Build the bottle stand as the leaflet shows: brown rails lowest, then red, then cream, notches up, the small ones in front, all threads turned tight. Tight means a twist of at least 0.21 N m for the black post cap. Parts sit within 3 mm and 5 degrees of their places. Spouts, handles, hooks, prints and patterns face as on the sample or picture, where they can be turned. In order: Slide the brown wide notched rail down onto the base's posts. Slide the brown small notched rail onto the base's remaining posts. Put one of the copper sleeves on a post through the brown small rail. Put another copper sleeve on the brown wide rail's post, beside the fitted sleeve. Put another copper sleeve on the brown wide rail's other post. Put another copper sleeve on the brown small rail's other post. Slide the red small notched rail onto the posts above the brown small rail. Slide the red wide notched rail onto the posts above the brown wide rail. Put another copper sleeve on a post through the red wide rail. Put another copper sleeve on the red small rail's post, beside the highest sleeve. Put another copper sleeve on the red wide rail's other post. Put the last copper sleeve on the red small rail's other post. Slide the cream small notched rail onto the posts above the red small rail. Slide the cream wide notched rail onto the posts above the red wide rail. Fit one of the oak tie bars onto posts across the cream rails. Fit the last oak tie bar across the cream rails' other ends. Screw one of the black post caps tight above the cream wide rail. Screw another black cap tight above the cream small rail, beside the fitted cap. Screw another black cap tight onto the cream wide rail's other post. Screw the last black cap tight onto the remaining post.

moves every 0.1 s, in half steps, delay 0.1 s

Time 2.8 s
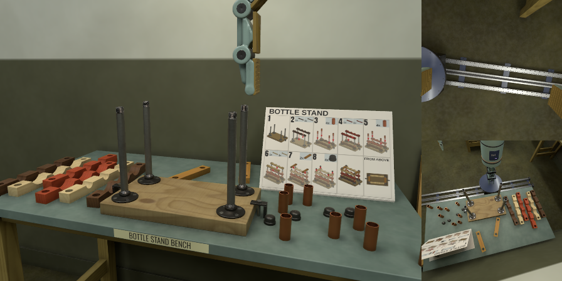C512 R536507341500600500596500472176e457335330

hold
B500495500
B500483500
B500468500
B500456500
B500451500
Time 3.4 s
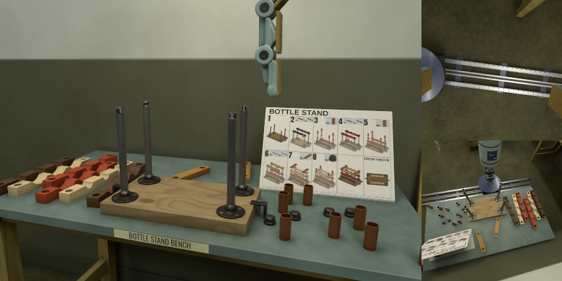C512 R545507338501600500596499472176e463335328

B500452500
B500459500
B500472500
B500488500
hold
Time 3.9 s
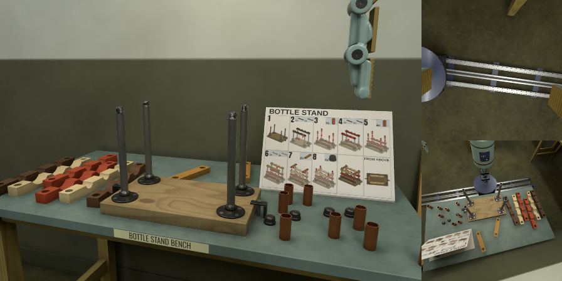C512 R566507332499600500596501472176e486335321

hold
hold
hold
hold
R492494509500500500460
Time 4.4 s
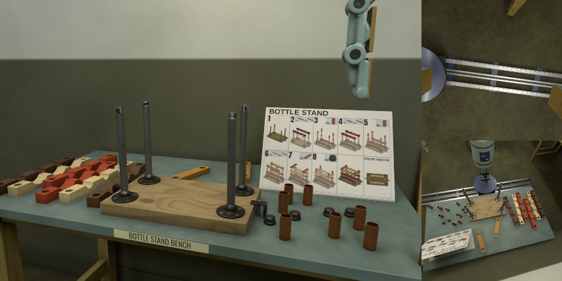C512 R565507332500600500596500472176e486335321

R481488524500500500460
R463484549500498500460
R448484569500498500460
R439488579500498500460
R434488583501498502460
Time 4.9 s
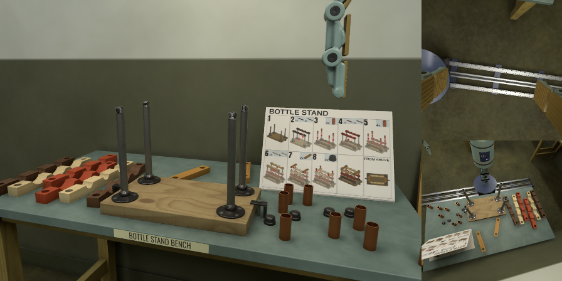C512 R556504344501600499596499472132e479332326

R432492585501498502460
R432494587503498503460
R431494586503498503460
R432496585503498503474
R431496586
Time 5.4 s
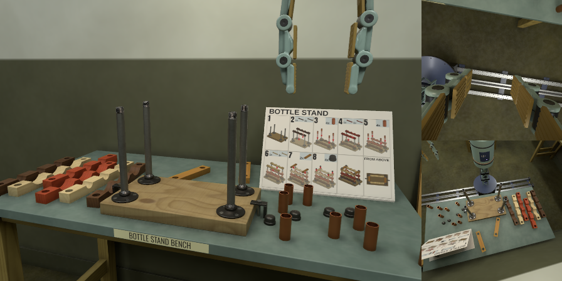C512 R535501369501600498597498474055e465327338

R432498587
R432500587504498505500
R432498587
R432498587
R432498587
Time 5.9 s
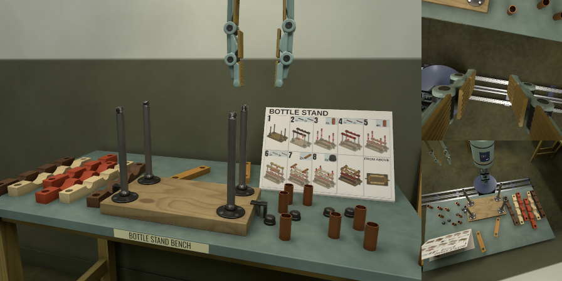C512 R519501390501600498597498475055e457326347

R432498587505498503500
R432498587
R432498587
R435500588
R433500589
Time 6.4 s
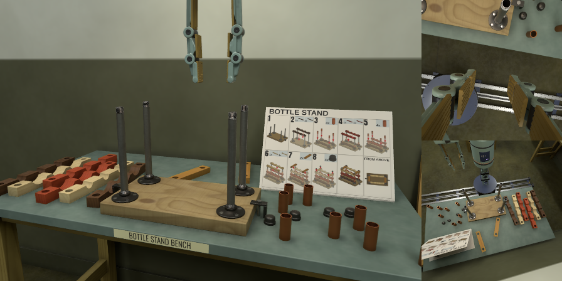C512 R500500414501600498597498476055e448326357

R432500587504498505500
R432500587
R432500587
R432502587
R432504587
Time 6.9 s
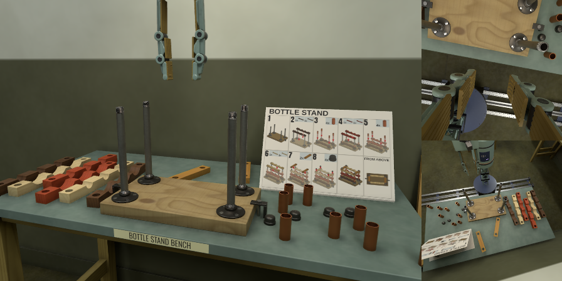C512 R480500440501600499597498477055e439329372

R432506587503498503500
R433508589
R433510589
R432512587
R432514587505498503500
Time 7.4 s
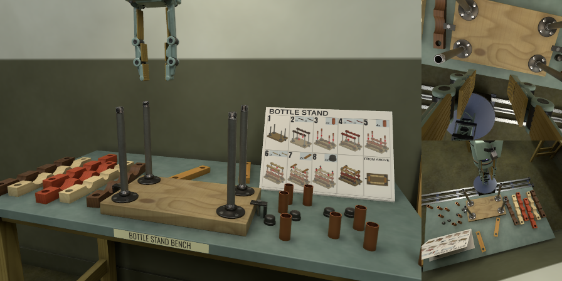C512 R462502463501600498597498477055e431334386

R432518587
R434522586
R434526586
R437532584
R438538582504498502500
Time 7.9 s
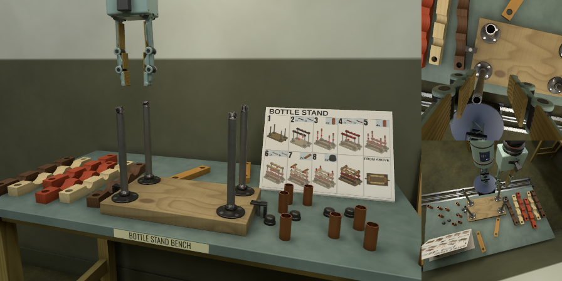C512 R445507484501600498598499478055e425341399

R441550580
R445560574504498502500
R453576562
R461588553504498502500
R469598544
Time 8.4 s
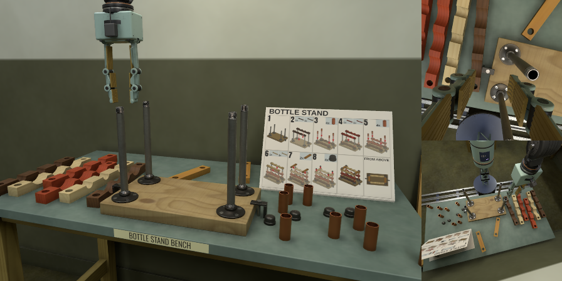C512 R430523503501600498598499479055e418355418

R474602537
R480606529
R484608524504498502500
R487610519
R490610516
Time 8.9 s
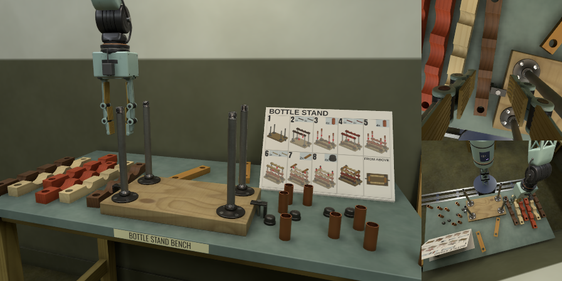C512 R424551511500600498598499481055e416374436

R495610512
R496606508
R498590504
R500570503
R501550502
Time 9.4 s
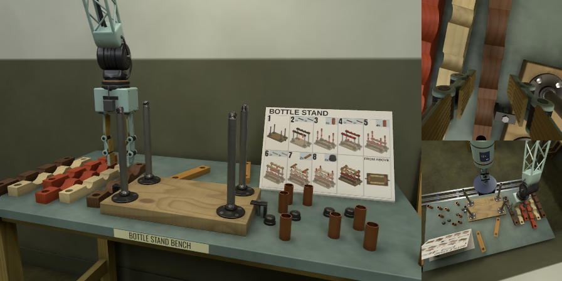C512 R422578514500600498598500481055e416393450

R502538499
R502520499
hold
hold
hold
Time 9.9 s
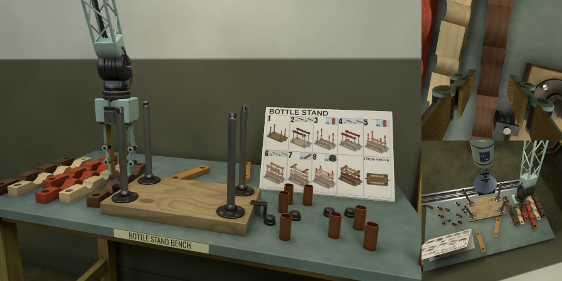C512 R422584514500600500598500481055e416399453

R493498504
R485496504
hold
hold
R500500500
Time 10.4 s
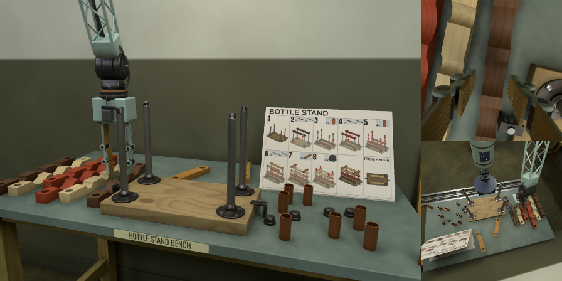C512 R420584514500600500598500481055e415399453

hold
hold
hold
R500514500
R500530500
R500544500
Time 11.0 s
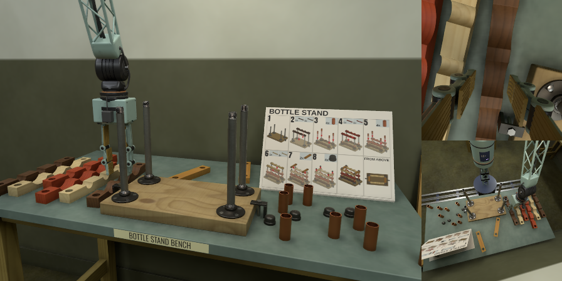C512 R420586514500600500598500481055e415399453

R500548500
R500538500
R500526500502500499474
R500510500
hold
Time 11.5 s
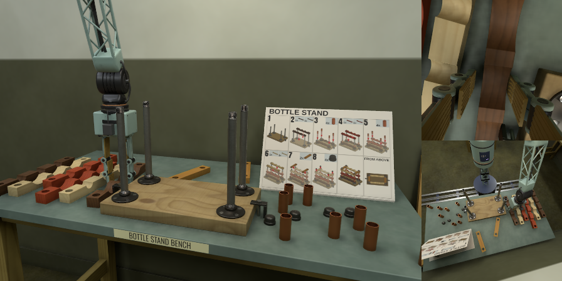C512 R420595514500600500598500481045e415408457

R501504502500500500500
hold
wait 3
R500490500
R500470500
R500438500
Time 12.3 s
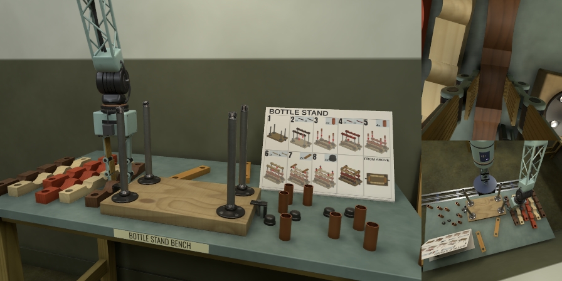C512 R420595514500600500598500481039e415407457

R500410500
R502396499
R502392499
R503392500498498501500
R502392499
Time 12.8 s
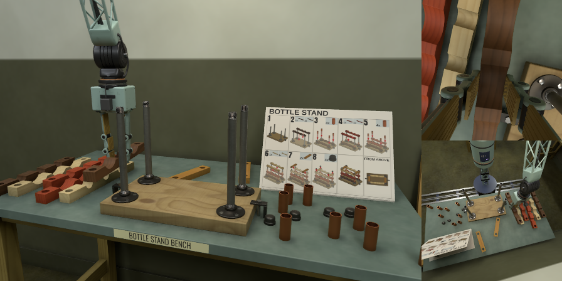C512 R420572514500600501598500481039e414389447

R503390497497496500500
R506390498497496500500
R507392499497494500500
R509392498497492500500
R512390495498490501500
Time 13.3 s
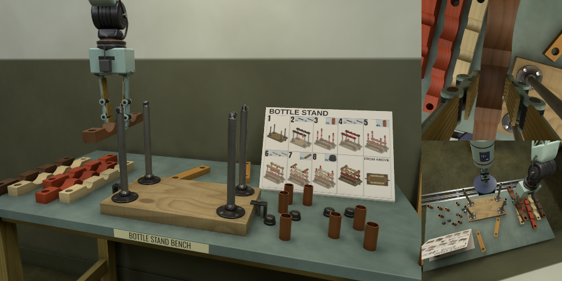C512 R421542514500600501599500485039e414370434

R519392495498486501500
R529398491498478501500
R537406488497470500500
R547426484499466498500
R554448484499464498500
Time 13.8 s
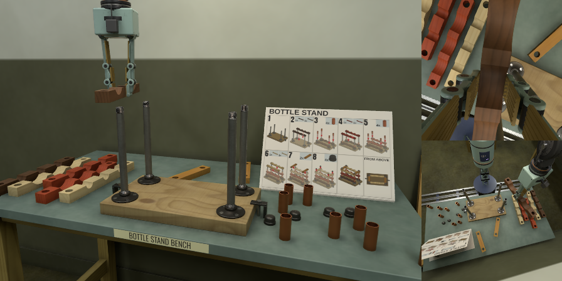C512 R427514511500600500600500503039e416356420

R557476481497464500500
R560492481499464498500
R560502481500464500500
R562502480499466498500
R562502480500466497500
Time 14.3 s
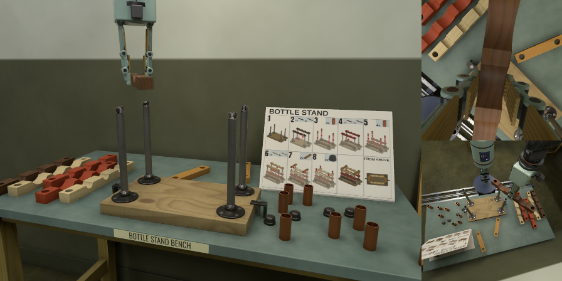C512 R443508506499600500593501537039e425352414

R560504479500464497500
R560504479499464498500
R562504480499464498500
R562502480499464498500
R560504479500464497500
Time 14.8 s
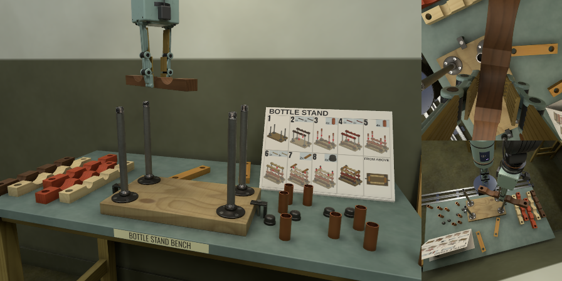C512 R460509501499600500574501567039e433352412

R560506479500464497500
R560506479499464498500
R560508479499466498500
R559510480500466500500
R551514483502470499500
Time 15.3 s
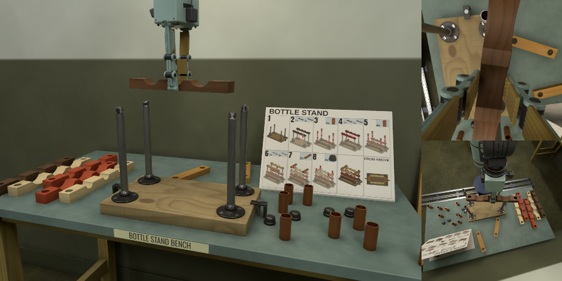C512 R476511495499600500546501589039e443353409

R541516487500476497500
R526518491500486497500
R513516497499494498500
R504508499499498498500
R500502500
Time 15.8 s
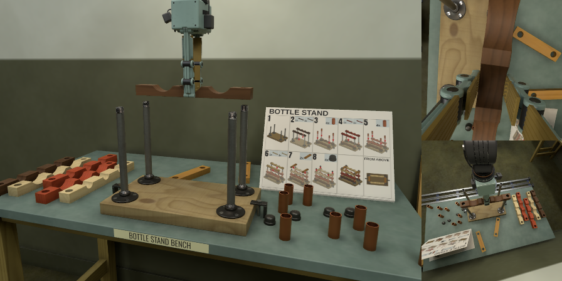C512 R486516492500600500529500596039e449355410

hold
hold
R500514500
R502526499
R501526502
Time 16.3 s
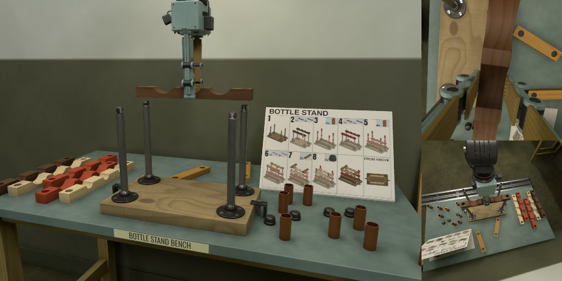C512 R486517492500600500528500596039e449356411

R500514500
R500504500
hold
hold
hold
hold
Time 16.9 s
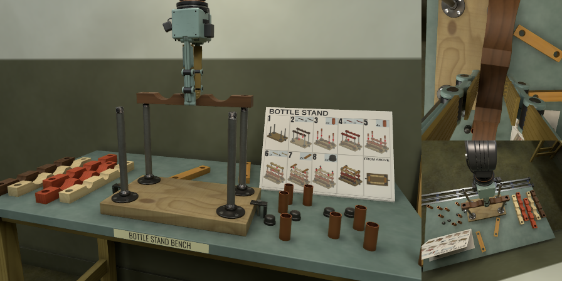C512 R486521492500600500529500596039e450358412

R500512500
R500528500
R500554500
R500574500
R500588500
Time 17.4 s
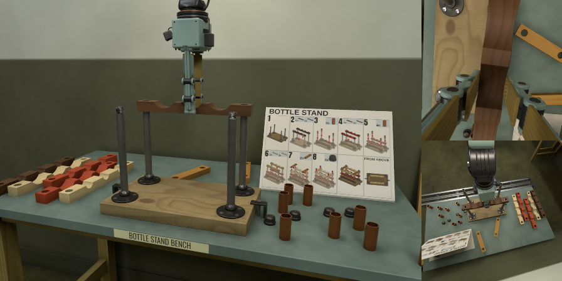C512 R486529492500600499529501596039e451361415

R500594500
R500594500
R500594500
R500594500
R500594500
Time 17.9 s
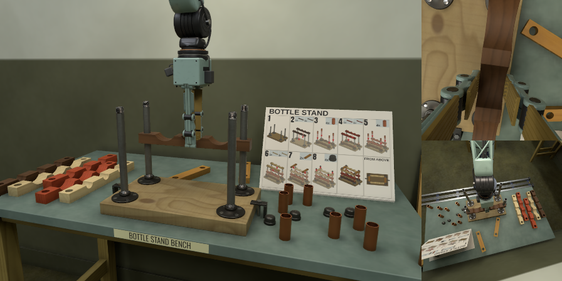C512 R486556492500600499529501596039e456375427

R500590500
R499580498
R500566500
R500552500
R499534498
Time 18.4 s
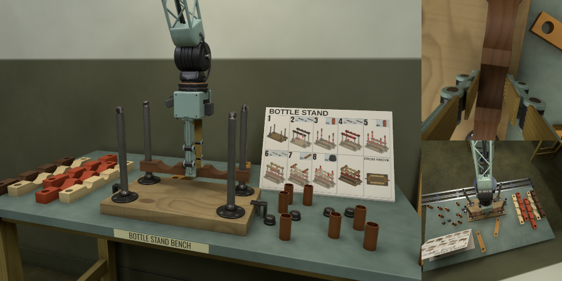C512 R486579492500600499528501596039e461393438

R500520500503500500515
R500508500
hold
hold
hold
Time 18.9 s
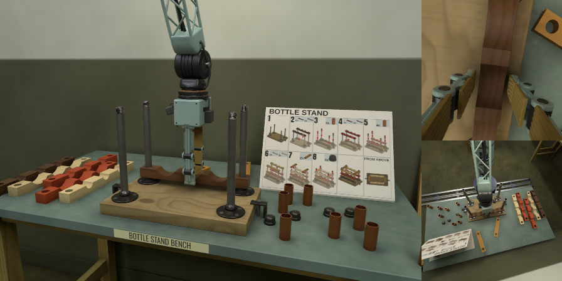C512 R486582492500600500529500596055e462395438

hold
R500486500
R500466500
R499436498
R497412500
R496398501
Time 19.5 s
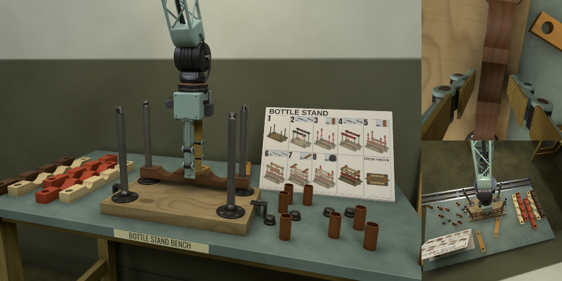C512 R486575492500600501529499596055e460389435

R493392504497502500500
R487392506497506500500
R478390508498508501500
R469394510498512501500
R461398512497516503500
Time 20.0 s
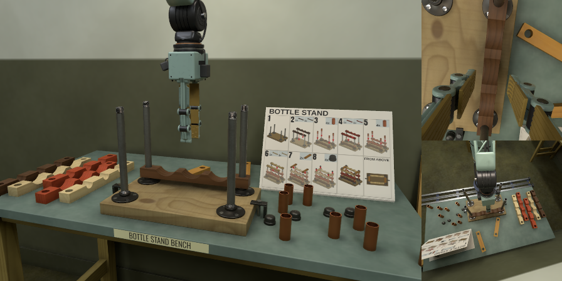C512 R483546493501600501532499595055e453370423

R449406517497520503500
R436414520498524501500
R420428522498528501500
R410442526498532501500
R405462529498536501500
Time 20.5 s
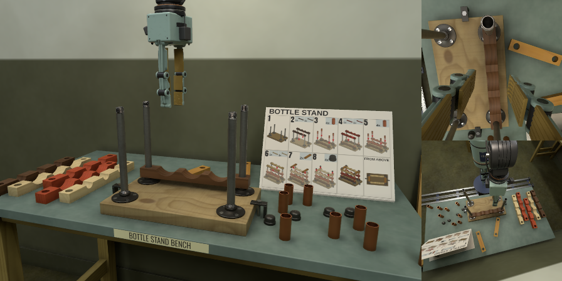C512 R468521497501600501551499586055e439356415

R398478530498536501500
R395496530500536503500
R395510530500536503500
R398526530500534503500
R402542529500530503500
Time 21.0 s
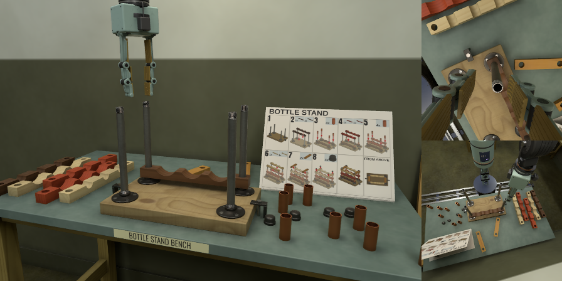C512 R438517506501600500579499561055e420356419

R410558526501528504500
R417566525503524503489
R423576523503522503500
R427580522503520503500
R429580520503518503500
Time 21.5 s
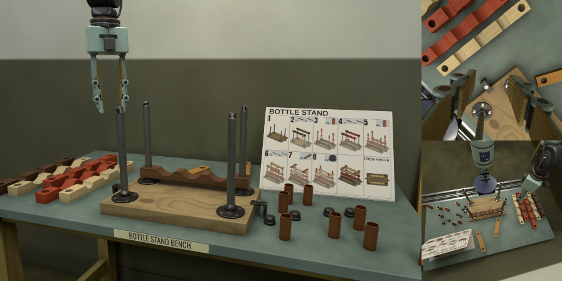C512 R416532512501600499591499542051e410364429

R426578520501518502500
R423574523501520502500
R418570524504522502500
R412562526504522502500
R407552525504524502500
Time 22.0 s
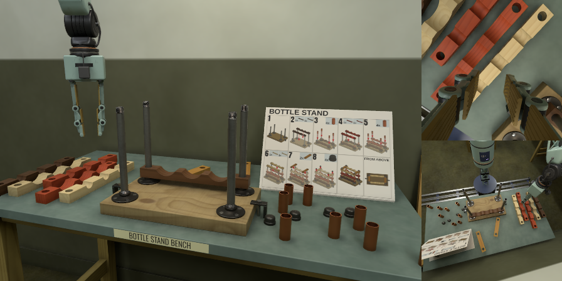C512 R395553518501600499597499523044e397379441

R404542528501524502500
R401532528501524502500
R396524531503526503500
R395516530504526502500
R395516530504526502500
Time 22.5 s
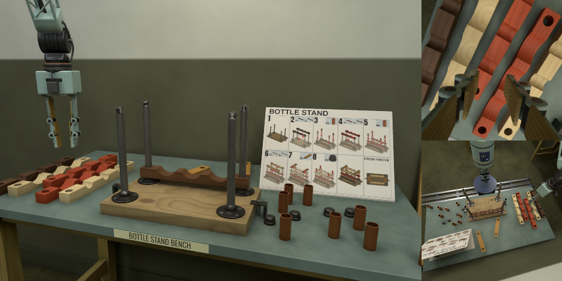C512 R368563526501600498600499500044e380392448

R396522529503526503500
R407542525503524503500
R420558525503520503500
R443568516503514503500
R469566510503508503500
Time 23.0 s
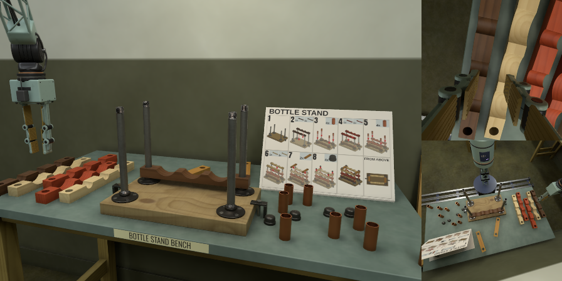C512 R340574534501600498597498475044e362410453

R487548506
R497530503
R502514499
hold
hold
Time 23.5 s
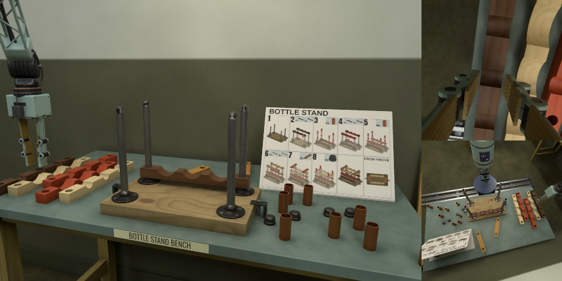C512 R337584534500600499596500473044e360415455

hold
R500512500
R500528500
R500542500
R500544500
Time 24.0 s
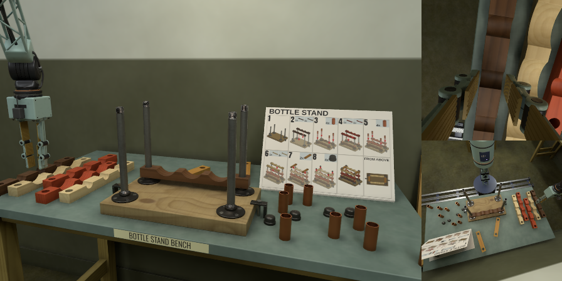C512 R338587534500600500596500473044e360417456

R500536500
R500522503503500500485
R500510500
hold
hold
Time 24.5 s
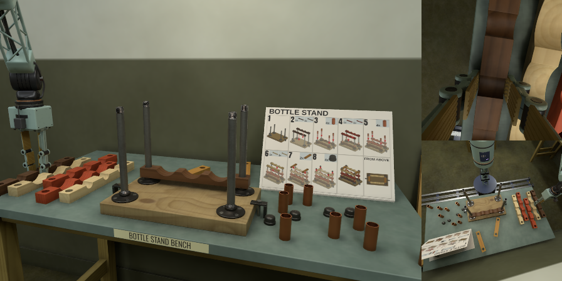C512 R338594535500600500596500473040e360423458

R500502500
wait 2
R500488500
R500470500
R502436499
R507412496
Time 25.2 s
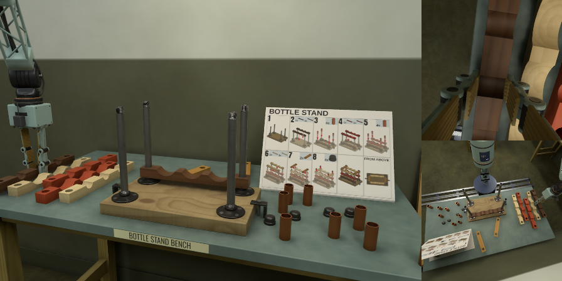C512 R338588534500600501596500473040e360417456

R527402485497502500500
R546410475
R563420466
R571426460497502500500
R571426460496508498500
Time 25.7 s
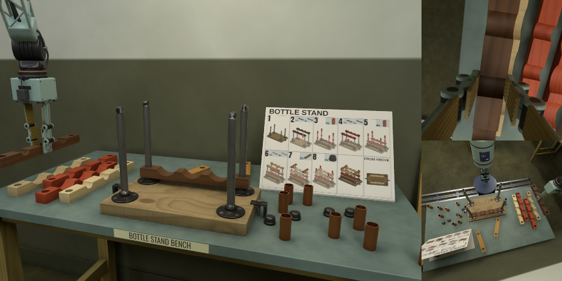C512 R351565527499600502596501472040e370394447

R566422464496512498500
R563416466496516498500
R558414467496518498500
R555410470496520498500
R554410471496520498500
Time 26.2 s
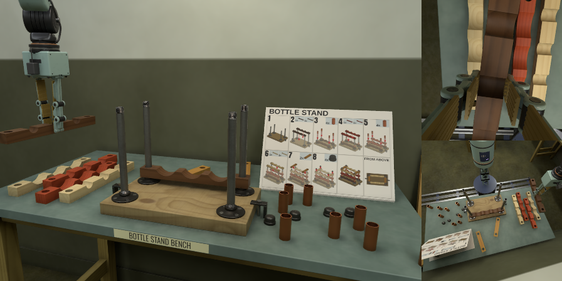C512 R366545518499600502591502459040e379377438

R557412468496522498500
R563418466496526498500
R571428460496528498500
R579438458499530498500
R584450454499532498500
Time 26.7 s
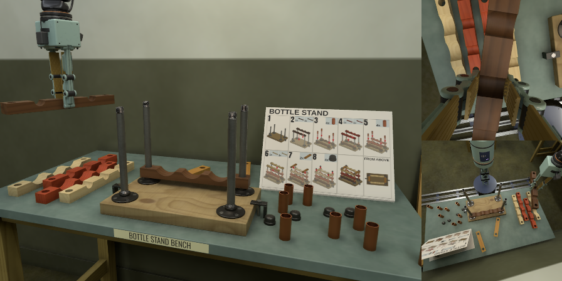C512 R383524509499600501579501439040e390360424

R587458451496534498500
R591466450496534498500
R593472449496534498500
R594480448497534497500
R593486446497534497500
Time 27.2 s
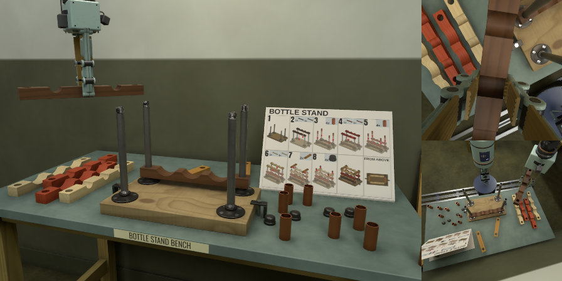C512 R407514495499600501555502417040e404348411

R595488445497534497500
R596492446497534497500
R597496448497534497500
R596498446496534498500
R594500448497534497500
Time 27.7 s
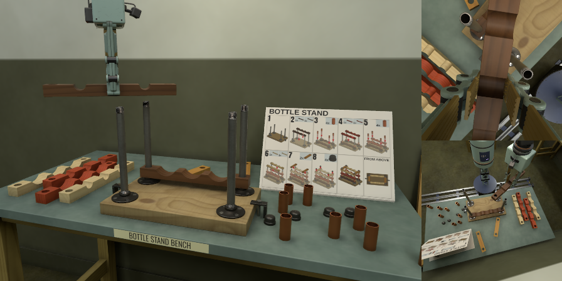C512 R432512481499600501526501403040e418341402

R596500446497534497500
R596500446497534497500
R596502446497534497500
R594502448497534497500
R590502449497532497500
